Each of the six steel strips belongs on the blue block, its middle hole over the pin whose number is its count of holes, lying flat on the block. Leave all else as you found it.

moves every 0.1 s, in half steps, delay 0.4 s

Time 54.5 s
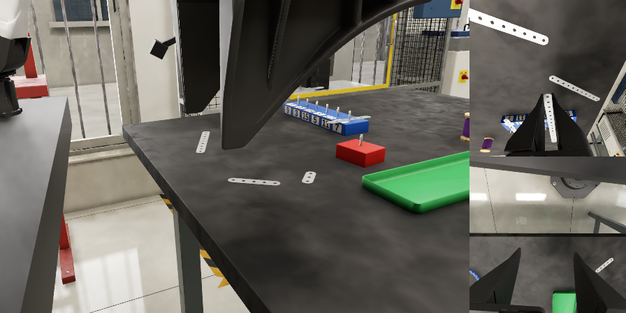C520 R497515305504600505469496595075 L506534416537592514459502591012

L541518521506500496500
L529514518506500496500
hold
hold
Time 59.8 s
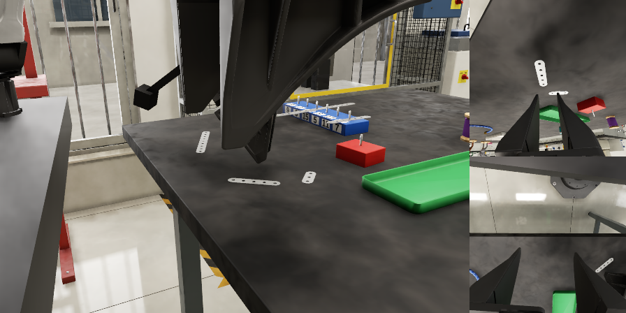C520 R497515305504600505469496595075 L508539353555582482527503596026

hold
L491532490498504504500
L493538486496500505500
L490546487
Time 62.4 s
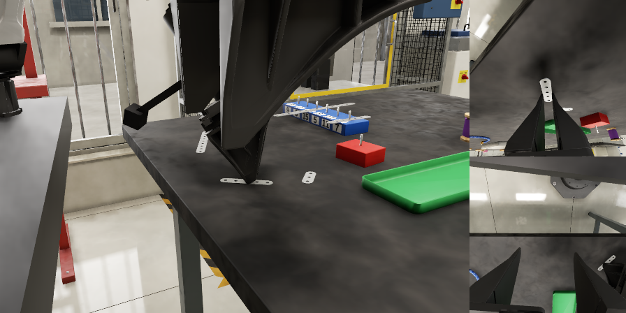C520 R497515305504600505469496595075 L503544353551585487519504598012

L442542520514446525500
L448540518512446522500
L446538517511448520500
L446538515511452520500
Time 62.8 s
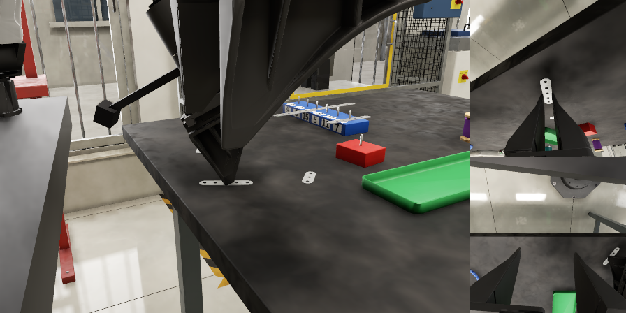C520 R497515305504600505469496595075 L497544352546589497501504600012

L445534512510456519500
L442520511507462516500
L435506510505466513500
L431504506504472510500
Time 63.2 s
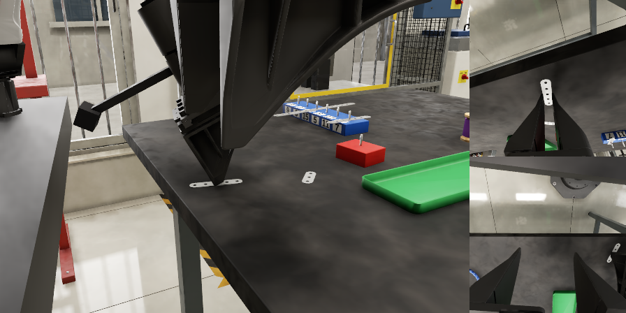C520 R497515305504600505469496595075 L493545352542591506478504598012

L429502504
L436500504505486509500
L452498502
L465496505505494504500
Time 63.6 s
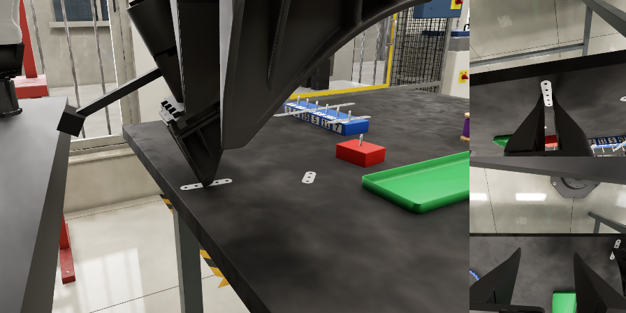C520 R497515305504600505469496595075 L490544351539592511464505593012

L477494508504494502500
hold
hold
L483494510504498502522
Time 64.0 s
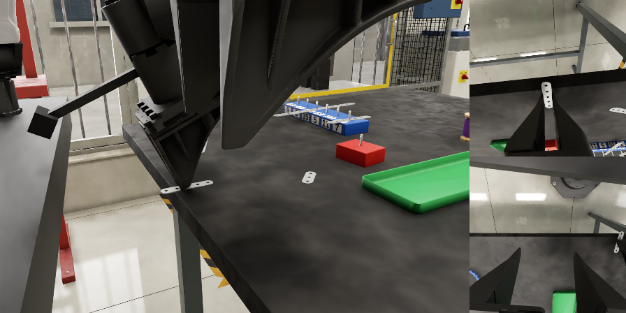C520 R497515305504600505469496595075 L484544349536593512460504591012

hold
L483494510
hold
L493488495497500497500
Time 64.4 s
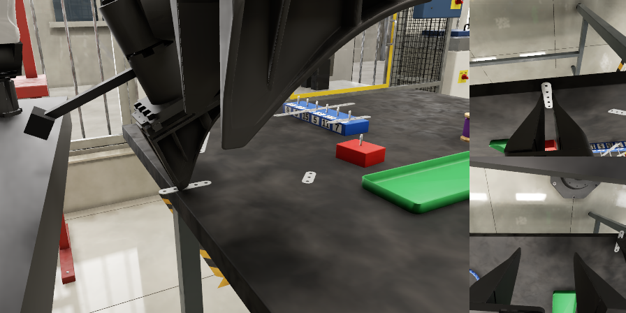C520 R497515305504600505469496595075 L484544349536592512459504591018

L502478486491500490500
L496474483
L481476488494500493500
L474478489497500497500
hold
L488494493
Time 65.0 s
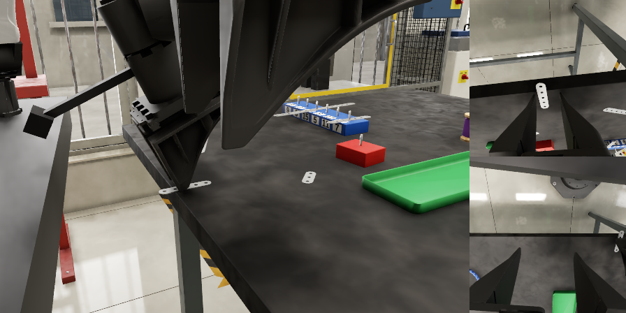C520 R497515305504600505469496595075 L483544351536592514458502591034

L496520494501498498500
L499532493
L500536494
L500538496
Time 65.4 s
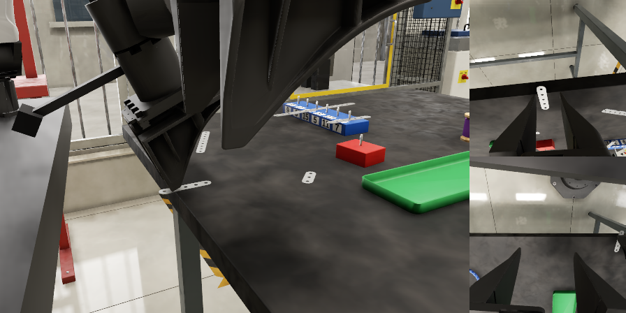C520 R497515305504600505469496595075 L481543349536592513459503591034

hold
L494532500504498502500
L494528500
hold
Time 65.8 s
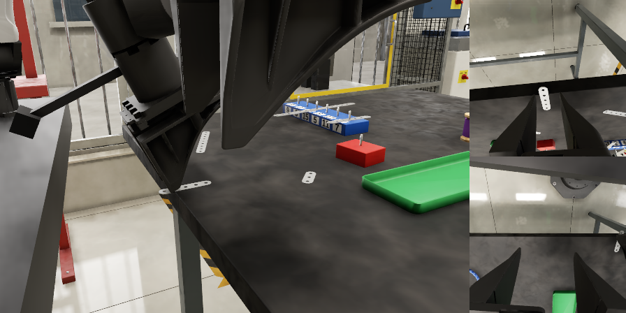C520 R497515305504600505469496595075 L481544349537592512459504591034

hold
L494528500504498502466
hold
hold
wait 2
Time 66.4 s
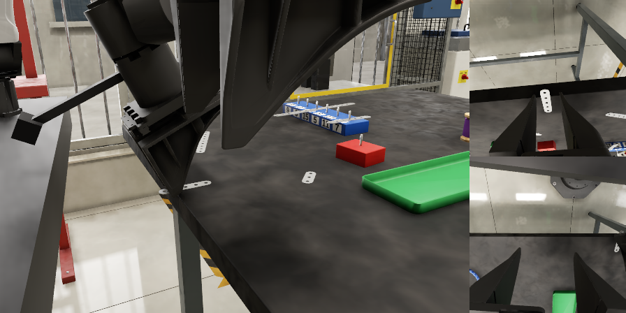C520 R497515305504600505469496595075 L481545349537592512459504591034

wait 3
L500486506499502502500
L505450513497504501500
L518428529496506498500
L534410544497508497500
L573400560492508488500
L604408573490508483500
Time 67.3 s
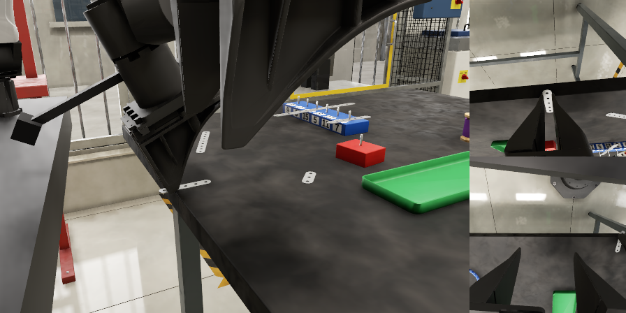C520 R497515305504600505469496595075 L482545349537592512459504591012

L611444588495508487500
L607482602502510494500
L604494605
L604498605503512497500
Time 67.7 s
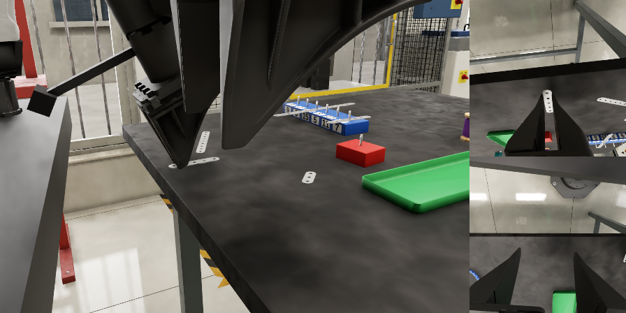C520 R497515305504600505469496595075 L486538356538592512460505591012

L602504606503512497500
L596504608
L587504611504512502500
L580506612502512505500
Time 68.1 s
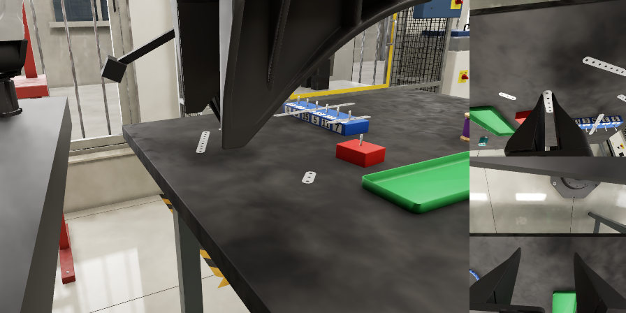C520 R497515305504600505469496595075 L503533375541590514458505591012

L577508607504512506500
L571510602
L564516593503510510500
L558520586501510509500
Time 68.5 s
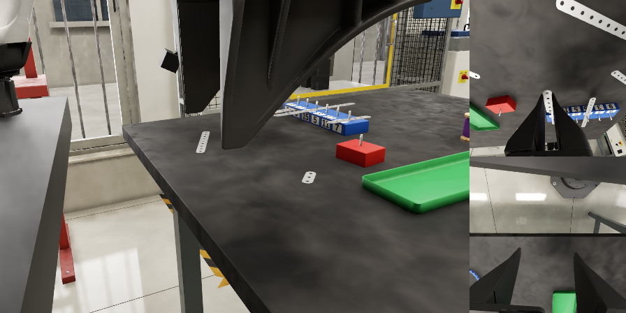C520 R497515305504600505469496595075 L516532392543589516459504591012

L549524576501508509500
L542530567
L534534555499506508500
L528536542500506506500
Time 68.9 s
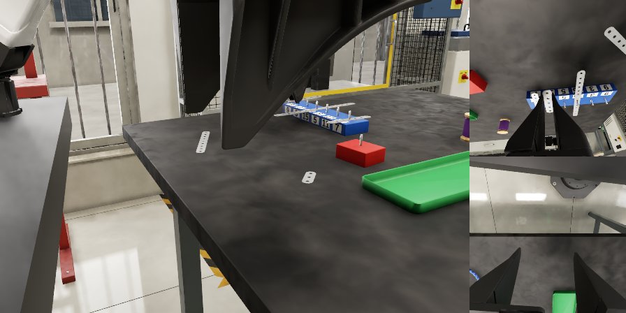C520 R497515305504600505469496595075 L529531407544588517459503591012

L527532528499506502500
L529526518499504497500
L527520509
hold
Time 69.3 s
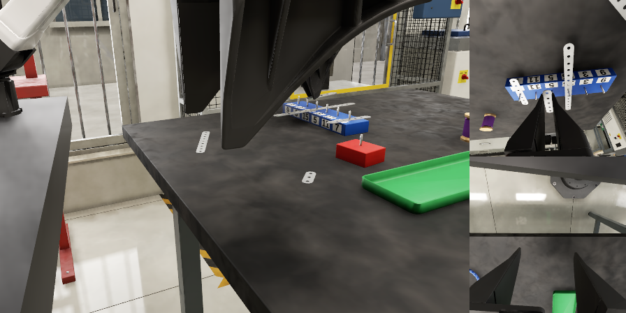C520 R497515305504600505469496595075 L536533416545587518460502591012

L520512504497504497500
hold
hold
hold
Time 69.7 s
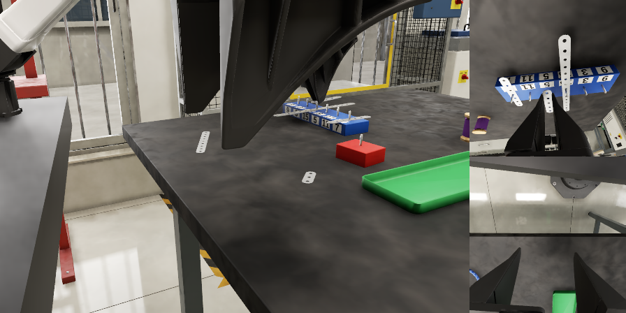C520 R497515305504600505469496595075 L539535419546587518460502592012

L497506507505512504500
L484504508509518510500
L483520506508516512500
L486540503504508512500
L487550501
L487556501501500513500
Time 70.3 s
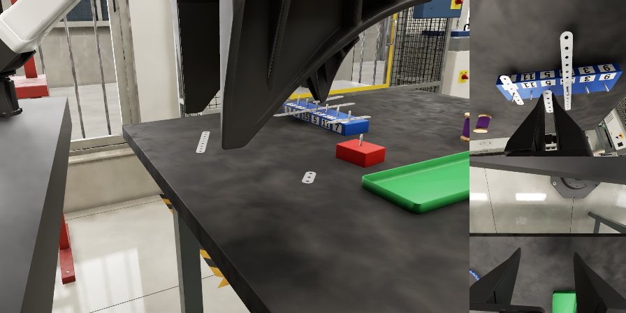C520 R497515305504600505469496595075 L539535419546587518461502592012

L490558503
L495558502500500511500
L499550502500500506500
L503550503
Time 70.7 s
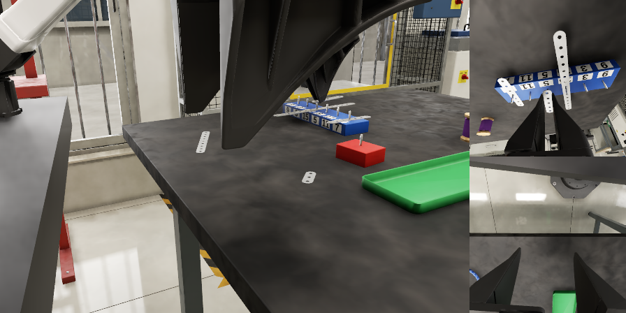C520 R497515305504600505469496595075 L538535419546587518465499594012

hold
hold
L497544503503506508500
L492536503504508510500
L494524504503508508500
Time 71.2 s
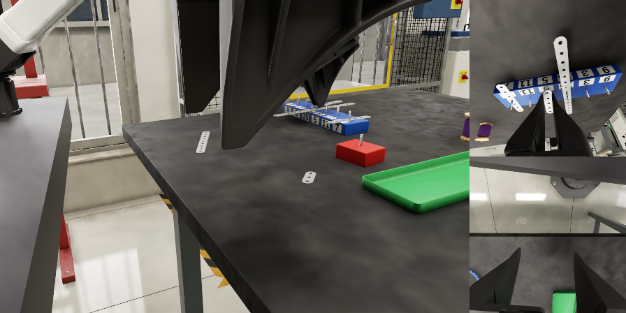C520 R497515305504600505469496595075 L538537419544588518465499594012

L497524503502504505500
L501528503501502503500
L504530502
L504532502
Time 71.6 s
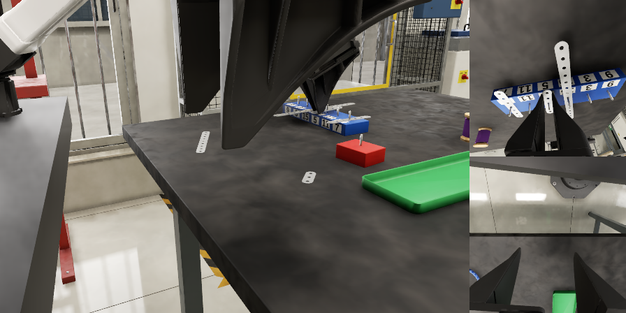C520 R497515305504600505469496595075 L538540419543588518466497594012

hold
hold
L504532502501502503510
L504532502501502503508
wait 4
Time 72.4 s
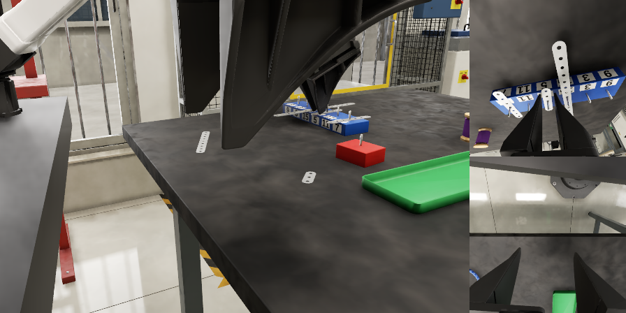C520 R497515305504600505469496595075 L538540420543588519466497594020

L501508498499500502500
L498484499
L496460498498500499500
L494436498499498497500
L490418494500490496500
L486404488501478492507
L475408481502464486500
L466420473500452483500
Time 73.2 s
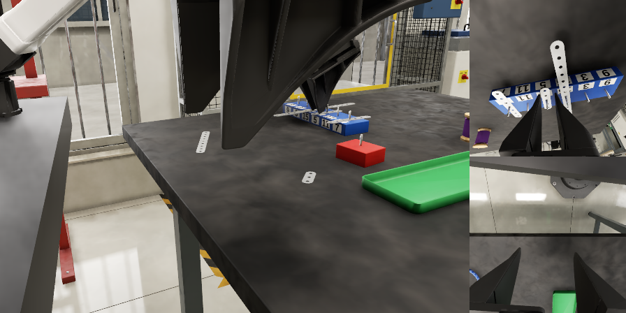C520 R497515305504600505469496595075 L538538420543588519466496594020

L440440463501446487500
L417468460500442496500
L413486460498440499500
L414492463498438499500
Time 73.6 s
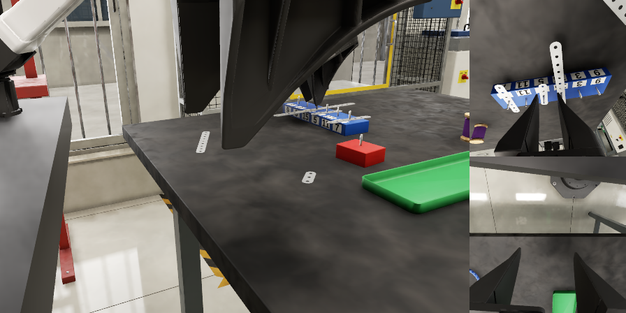C520 R497515305504600505469496595075 L535532418541588523457497590027

L417488464497438497500
L419482465499438493500
L420478463500438494500
L420478463501438492500
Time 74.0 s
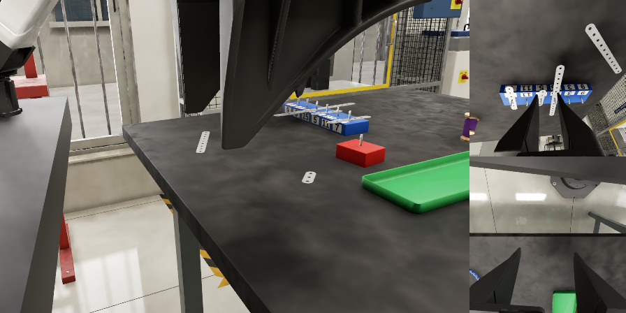C520 R497515305504600505469496595075 L523531411534589530438497578027

L420480463500438494500
L417484464500438494500
L417486466500438494500
L417488464500438494500
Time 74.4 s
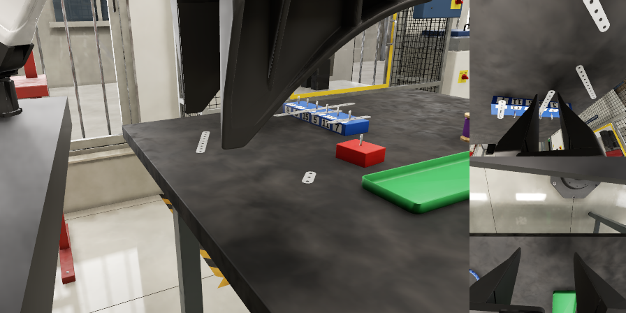C520 R497515305504600505469496595075 L512532405525590536420498560027

L418494458498438495500
L420500452495440496500
L426506455495444496500
L435514458495450496500
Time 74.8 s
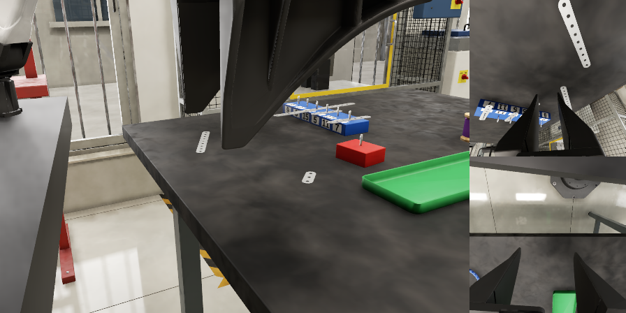C520 R497515305504600505469496595075 L501533399516590540408499539027

L450538464494458498500
L465558469496464498500
L476560475
L486554481
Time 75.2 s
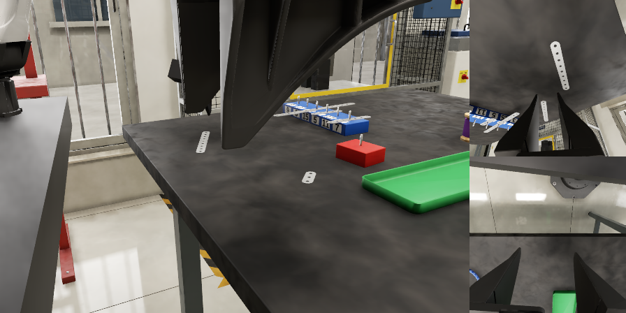C520 R497515305504600505469496595075 L492535393508591542402499519027

L491548485497490501500
L493536491
hold
hold
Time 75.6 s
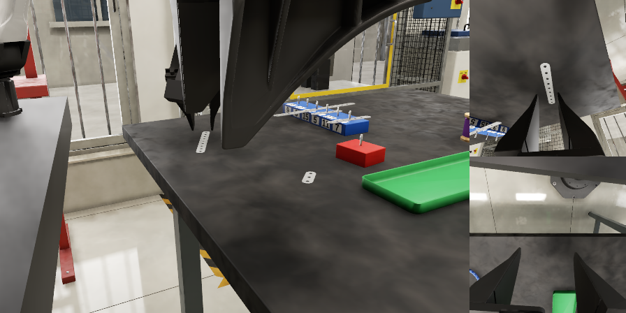C520 R497515305504600505469496595075 L487541390502591542400500504027

L493522491
hold
hold
L491530490
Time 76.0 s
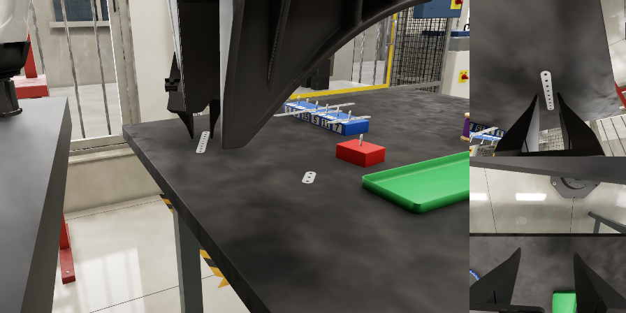C520 R497515305504600505469496595075 L487543390502591542400501502027

L491538490
L489544489498498506500
L489546489
L487542490
L486534492498498506500
L486530492498498506484
hold
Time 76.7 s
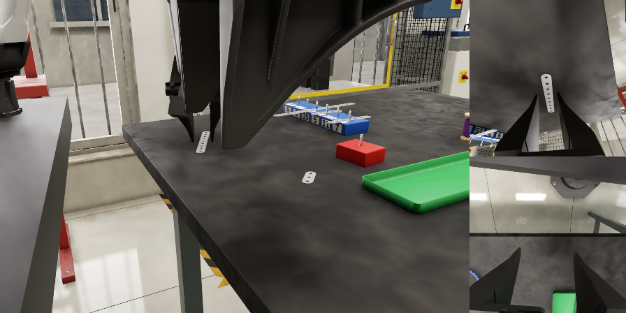C520 R497515305504600505469496595075 L487545390501591542400500502027

hold
L486530492498498506497
hold
hold
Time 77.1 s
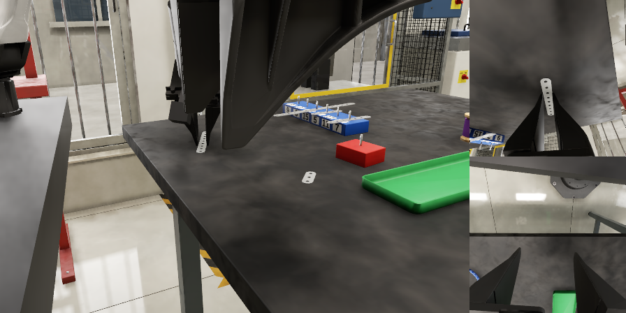C520 R497515305504600505469496595075 L487546390501591542400500502012

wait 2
L493514497494504500500
L497502501489512495500
L492500503485520494500
L485500505483530493500
L481500505483538493500
L478500506485546494500
L478498506487552495500
L481498505487554495500
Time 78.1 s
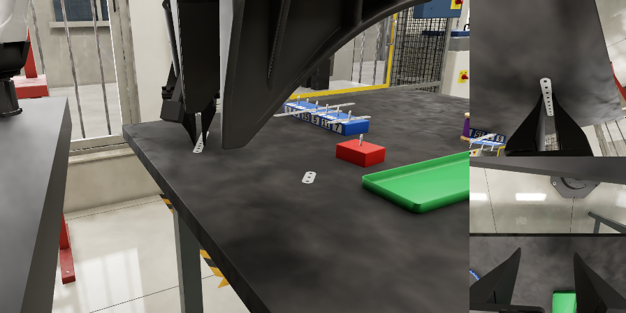C520 R497515305504600505469496595075 L485545391504591540400501508012

L483498506488556497500
L483498504490556498500
L486498503491558496500
L487498501493558497500
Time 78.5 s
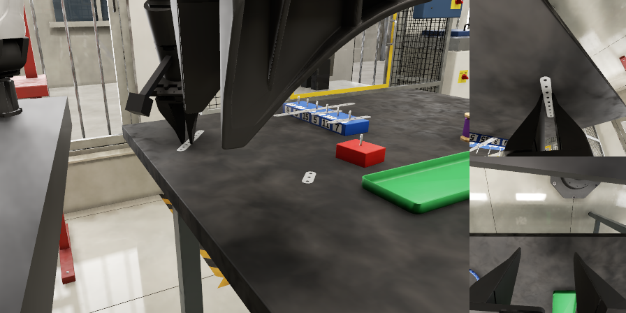C520 R497515305504600505469496595075 L480545393512593535404503527012

L488498504493558497500
L488498502493558497500
L488498502494556498500
L487500501494556498500
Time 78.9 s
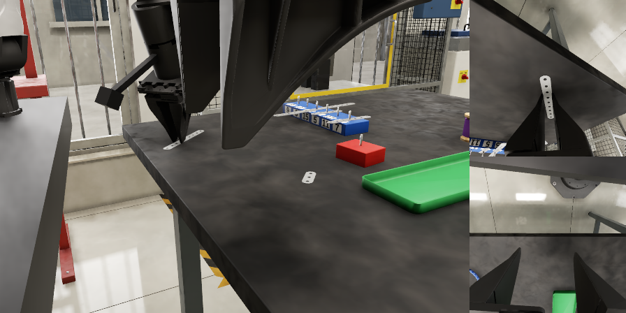C520 R497515305504600505469496595075 L477545395519593530411503546012

L485500500494556498500
L481500499494556498500
L475500492496554500500
L471500486496552500500
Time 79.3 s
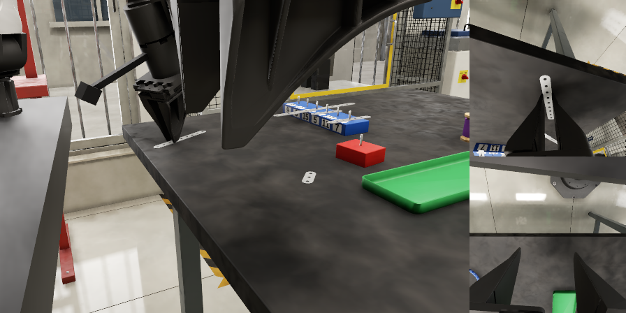C520 R497515305504600505469496595075 L475545396526594523426504568012

L468500483496546500500
L466500484496542500500
L461500484496534500500
L459502483497528501500
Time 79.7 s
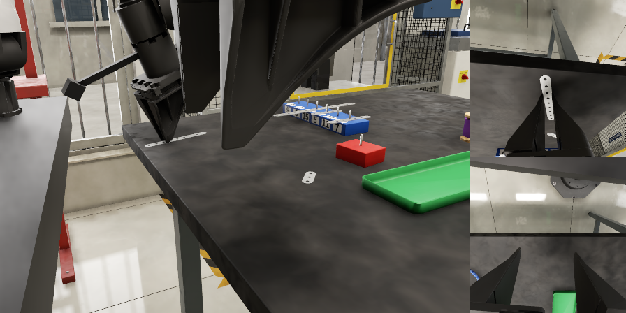C520 R497515305504600505469496595075 L472545396531594516443504582012

L456502491501518503500
L458502498504508506500
L467500502
L475500503503502503500
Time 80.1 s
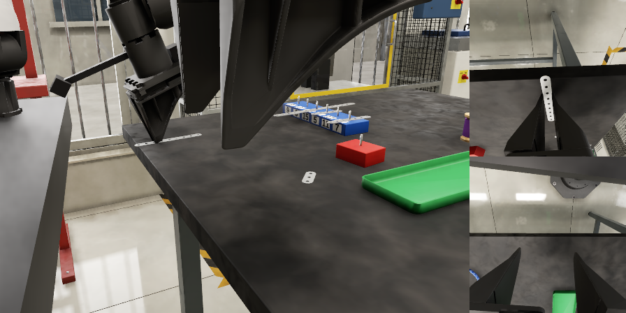C520 R497515305504600505469496595075 L468545395532594511456504590012

hold
hold
hold
hold
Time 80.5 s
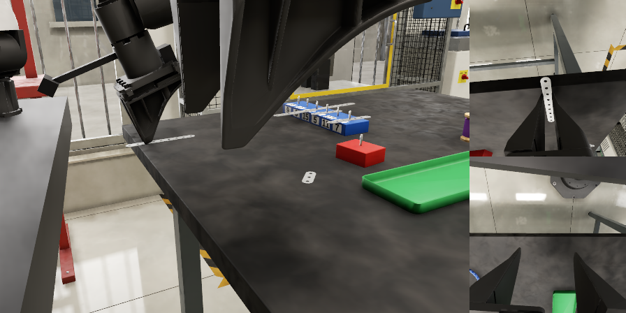C520 R497515305504600505469496595075 L465545394532594511458503591012

L482500501503500503522
hold
hold
L489500495
L485498490496500500500
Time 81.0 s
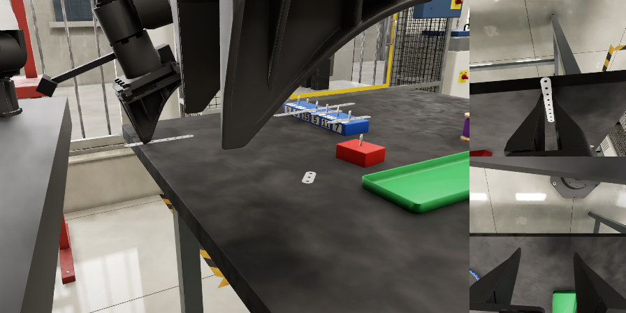C520 R497515305504600505469496595075 L465545394532594511458503591012

L477492482491500501500
L472490480
L466490484494498498500
L470500488498498499500
L478518491
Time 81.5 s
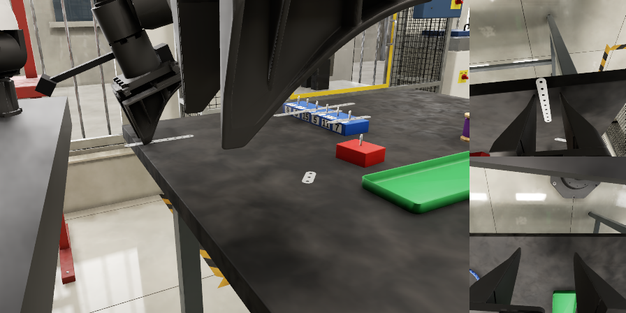C520 R497515305504600505469496595075 L464545395531594513458501591034

L487528495500498504500
L493528497
L497526497
L494522498
